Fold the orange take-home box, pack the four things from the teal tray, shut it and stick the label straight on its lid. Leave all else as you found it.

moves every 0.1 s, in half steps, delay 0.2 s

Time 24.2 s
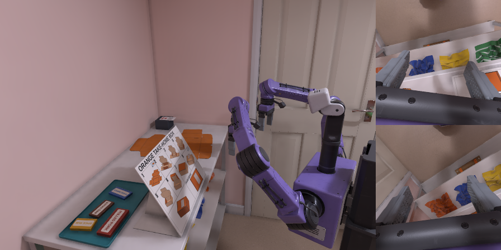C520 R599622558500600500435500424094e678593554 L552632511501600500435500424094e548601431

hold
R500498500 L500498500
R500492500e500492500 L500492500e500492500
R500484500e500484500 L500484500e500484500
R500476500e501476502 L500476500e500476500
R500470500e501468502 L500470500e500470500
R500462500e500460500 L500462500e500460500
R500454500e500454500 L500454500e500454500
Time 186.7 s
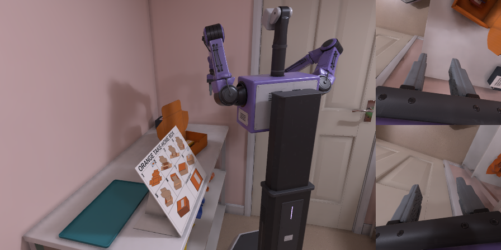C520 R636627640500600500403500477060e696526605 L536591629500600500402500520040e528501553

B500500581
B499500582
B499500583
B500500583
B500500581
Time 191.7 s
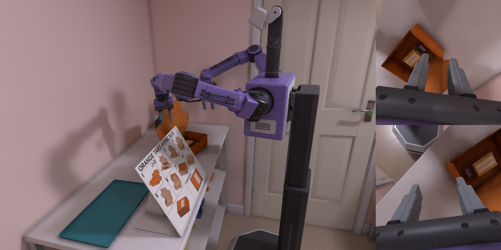C520 R528613629505591460420480444060e604532650 L465607553509599514401510496034e493544469

R465472507472530490500 L458516540512542498500
R463476506472530490500 L457514543512542498500
R461478507472532490474 L460512544512542498500
R458480506472532490500 L464510539511536499500
R457480505472532490500 L469506532509530500500
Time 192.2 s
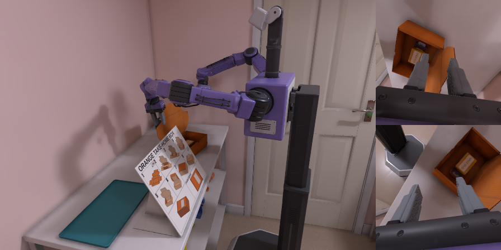C520 R521606631500581441408477468060e599535651 L456612561516597519404511527034e489552481

R456484503470530491500 L481502519
R456486503470530491500 L493500508503508501500
R454488502472532490500
R453490500472532490500
R451494501473532492500
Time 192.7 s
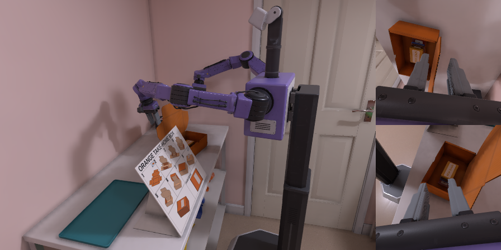C520 R510602633488564424402482500034e593541652 L449614569522595520414509550034e489557492

R449498502471530493500
R446498501473532492500
R446500501472532490500
R448500500472532490500
R449500502473530492500
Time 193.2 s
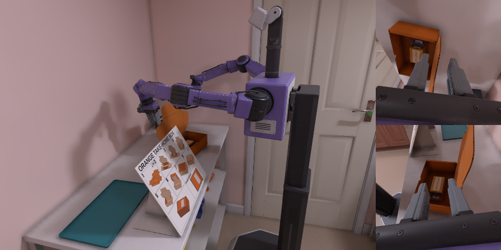C520 R498600633472547416404493527034e588547652 L449613569522595521414509551034e489557492

R455500501476526493500
R464500501481522494500
R478500501489514497500
hold
hold
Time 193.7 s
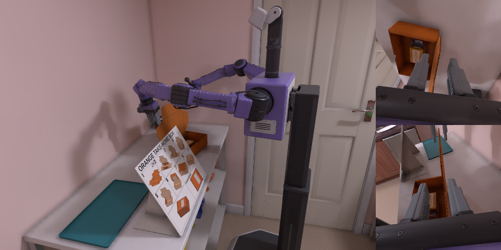C520 R487600633457532416413507548034e584553652 L449613569522595521414509550034e489557492

hold
R492506484 L503520505
R484512470 L506540511e497526504
R479516461 L508550511e497528504
R479514464 L507542510
